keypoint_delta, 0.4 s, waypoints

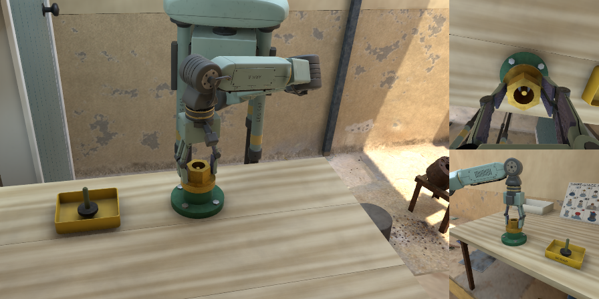R -29 632 900, 0 100 0, -92 0 -39, 65. Camera 728, 3 54 84, 100 -5 0

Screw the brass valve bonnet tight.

R500500500463500484537500516
